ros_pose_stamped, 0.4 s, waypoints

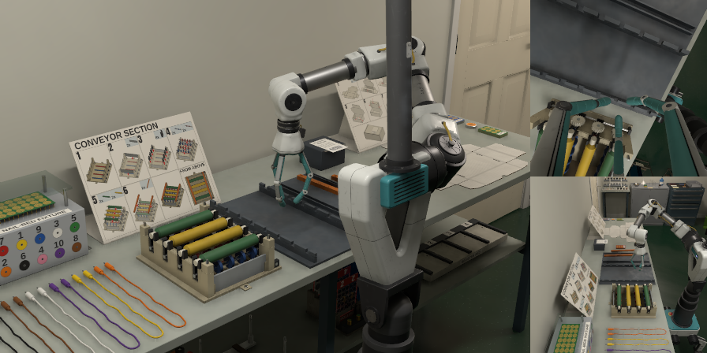R 447 -85 137, 0 0 -100, -99 16 0, 35, tips 0 -24 200, 20 12 200, -21 12 200. Base. Camera -959 1253 1033, 69 -61 -39, -66 -75 1
pose: {position: {x: 0.4466, y: -0.0851, z: 0.1372}, orientation: {x: -0.648, y: 0.762, z: 0.000, w: 0.000}}
gripper: {position: 0.0347}
thumb: {thumb_x: 0.0000, thumb_y: -0.0238, thumb_z: 0.1997}
index: {index_x: 0.0203, index_y: 0.0121, index_z: 0.1996}
middle: {middle_x: -0.0207, middle_y: 0.0119, middle_z: 0.1996}
base: {forward: 0.0000, left: 0.0000, turn_left: 0.000}

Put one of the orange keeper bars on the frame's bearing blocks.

pose: {position: {x: 0.4740, y: -0.2179, z: 0.1370}, orientation: {x: -0.613, y: 0.790, z: -0.004, w: 0.001}}
gripper: {position: 0.0346}
thumb: {thumb_x: 0.0000, thumb_y: -0.0237, thumb_z: 0.1997}
index: {index_x: 0.0203, index_y: 0.0122, index_z: 0.1997}
middle: {middle_x: -0.0205, middle_y: 0.0124, middle_z: 0.1996}
base: {forward: 0.0000, left: -0.0001, turn_left: 0.000}
